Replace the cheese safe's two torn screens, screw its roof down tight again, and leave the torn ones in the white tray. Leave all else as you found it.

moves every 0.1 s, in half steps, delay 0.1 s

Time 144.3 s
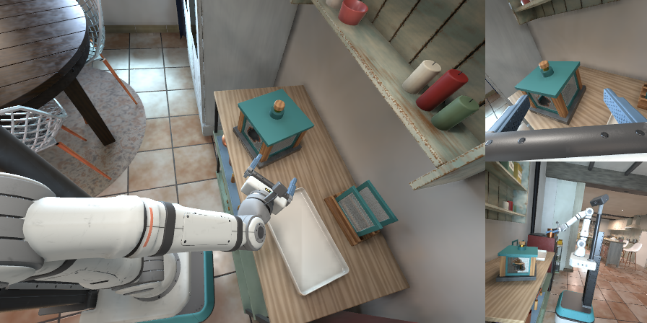C559 R541636324543529586586517451110e446561258

hold
B500500502
B500500506
B500500513
B500500523
B500500532
R498500501 B500500541
B501500549
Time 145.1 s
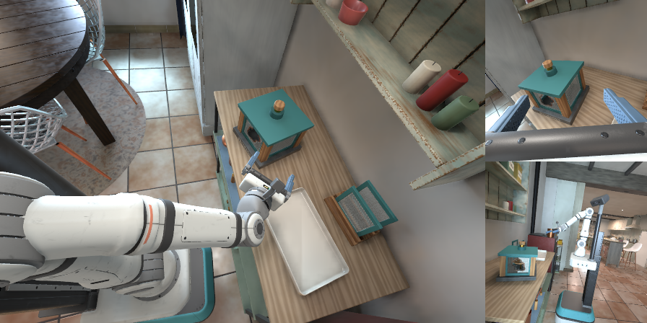C559 R539636327540529587587517454110e446561259

B501500556
B501500565
R499500503 B500500572
B500500579
B500500587
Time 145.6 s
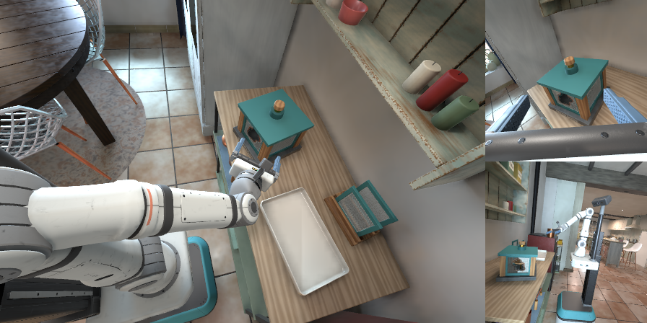C559 R528636341527529592593517467110e446561259

B501500594
B500500599
B501500605
B501501611
R499502503500498500500 B501500615
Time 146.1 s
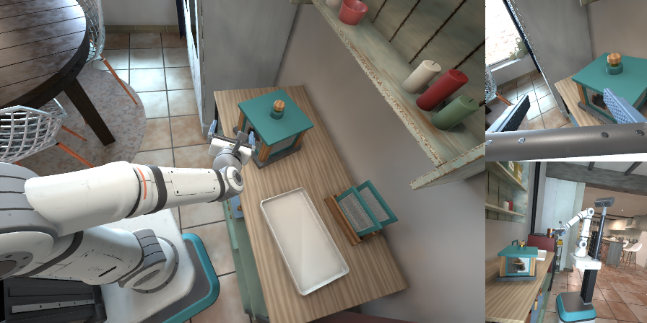C559 R506635359505529596598517490110e445561261

B500499617
B501501620
R500502507 B501501623
B497497622
B499500619
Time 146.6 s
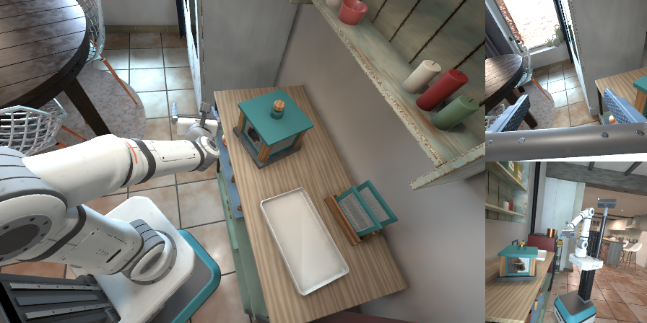C559 R471636377475529592596517521110e445561263

B502505615
B500499609
B499498610
B503503608
B501499605
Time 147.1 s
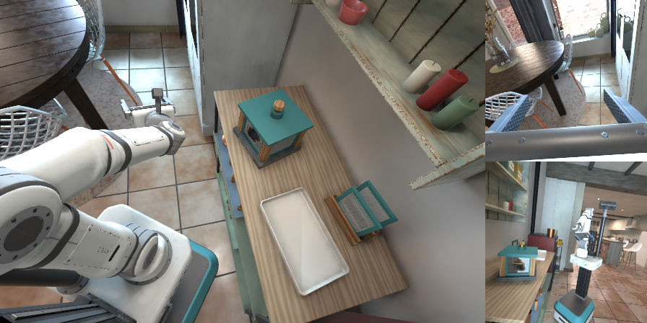C559 R432634377445528579584517552110e442561264

B498495601
R514490481 B501500598
B500500597
B497495589
B500498585
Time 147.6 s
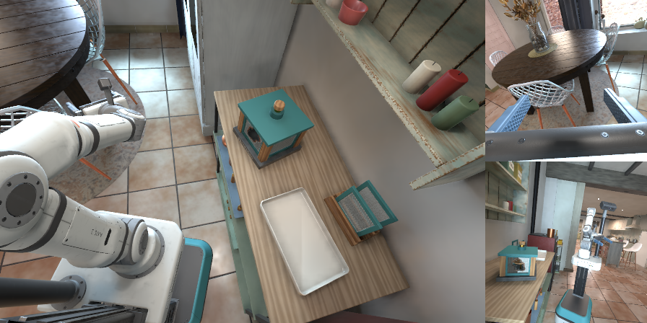C559 R393637374425530559565517574110e440561265

B501501580
B499497572
B500497568
R508496497 B502500562
B501498558
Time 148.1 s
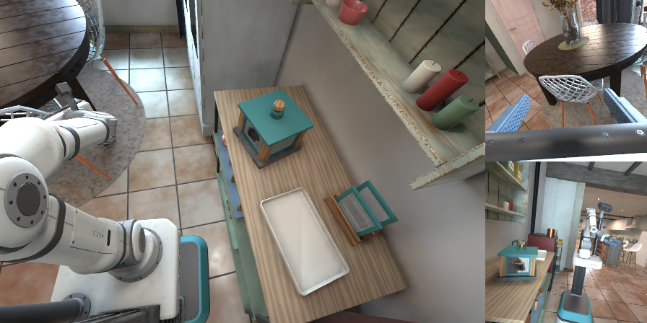C559 R372635357413528540546517587110e439561265

B500497553
B501499547
B501498541
R498502501500502500500 B501497533
B501498526
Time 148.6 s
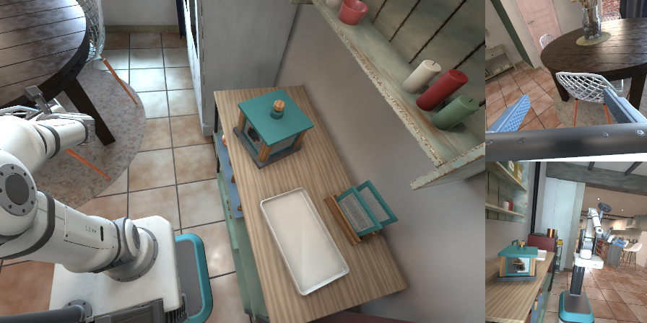C559 R357636349409529528534517592110e438561265

R500500500 B501498519
B505498513
R504500502 B514498509
B524498508
B534498508
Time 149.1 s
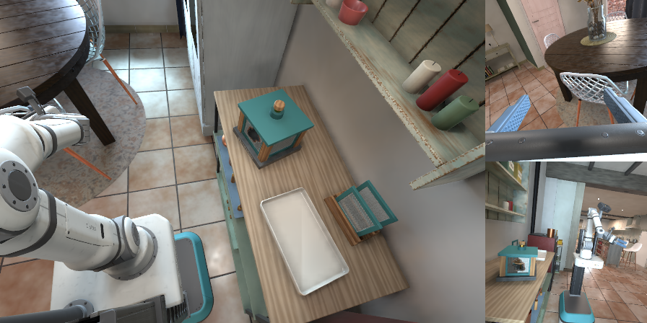C559 R354635348408528526532516593110e437561267

B541499509
B544499509
B545499509
R499498498 B542500509
B535500509
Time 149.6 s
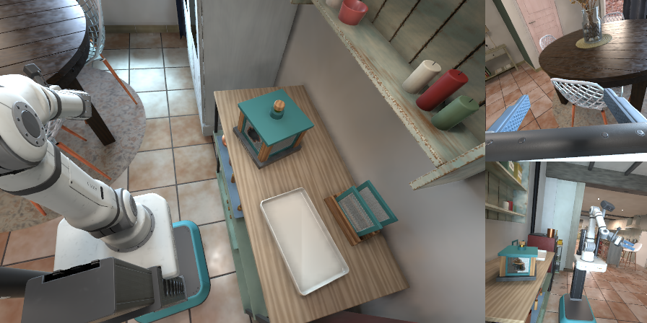C559 R348636369408529526532517593110e430561288

B526500509
B515500509
B506500508
B502500502
B502500493
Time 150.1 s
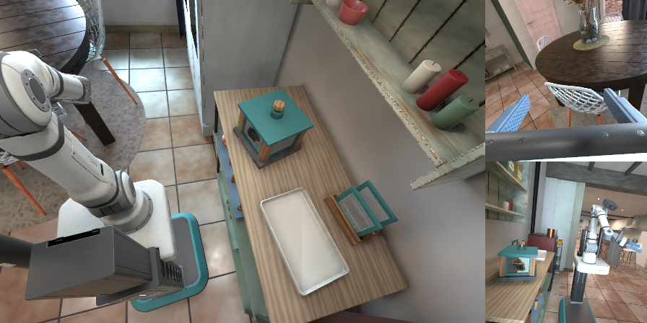C559 R344636380408529526531517593110e427561299

B503500483
B504500470
R501500502 B505500459
B506500449
B507500441
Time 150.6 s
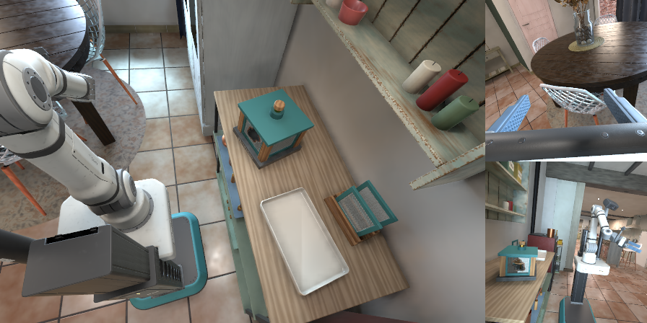C559 R347635385409529530536517592110e426561301

R501500502 B508500434
B510500426
B511500419
R503502501 B511500413
B511500406
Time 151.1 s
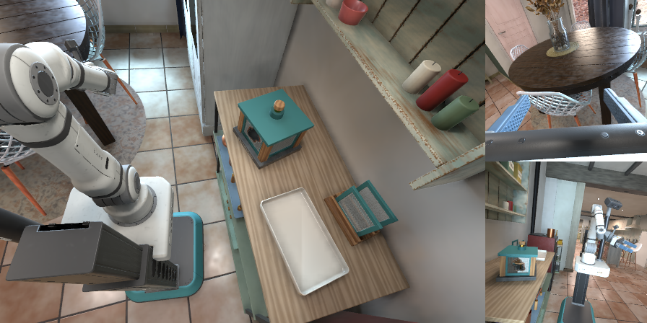C559 R364635403416529546551517584110e427561306

R500500500 B512499399
B513498394
B513499390
B513499387
R502498499500502500500 B516496385
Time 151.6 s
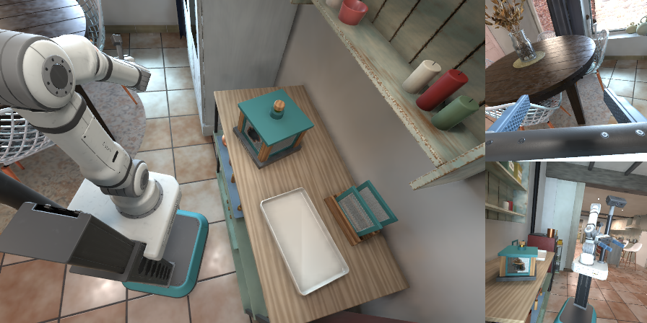C559 R394636423431529566572517568110e429560313

R509500503 B514498383
B514499380
B516494385
B516495389
B513500394
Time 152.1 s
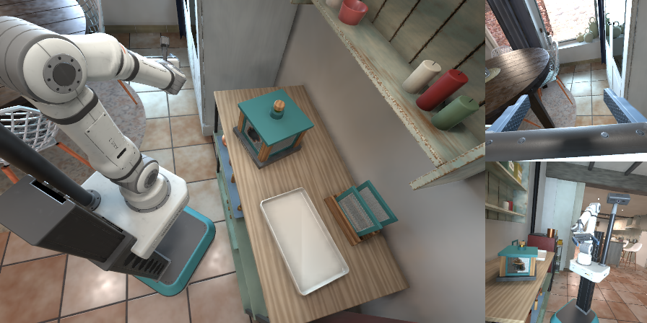C559 R439635435457529586590517539110e435561319

B515495399
R510502501 B515492406
B512497412
B512495412
B514490424
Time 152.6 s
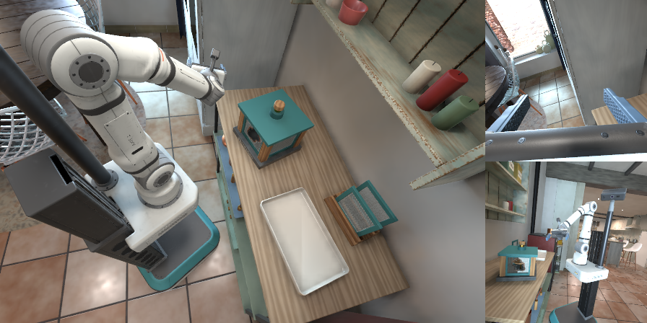C559 R482636433488529595598517507110e439561325

R518502495 B510495431
B508495429
B509491437
B507492440
B504493443
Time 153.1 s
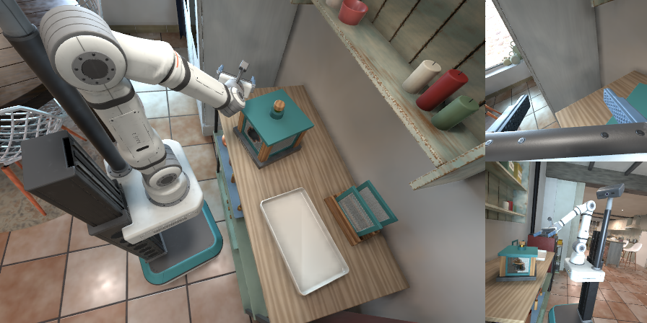C559 R514636422512529595597517483110e447561327

B505490450
B504489455
R503500498500498500500 B502490461
B502490466
B502489474
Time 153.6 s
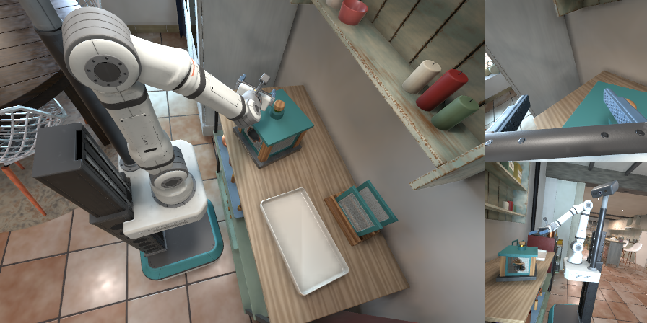C559 R531636412525529592594517469110e450561329

B500489482
R495500503
hold
R500500500
hold
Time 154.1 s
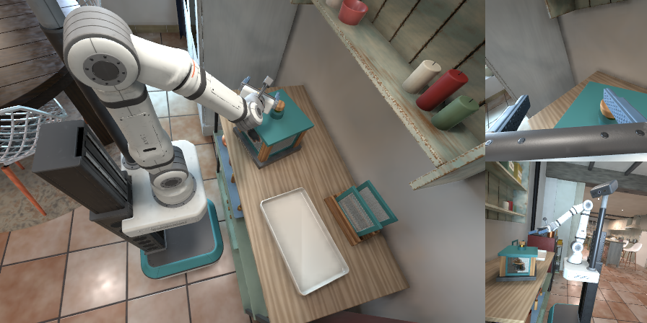C559 R534635409529529591592516466110e451561329

hold
hold
hold
hold
R509502503492500503460 B500500500
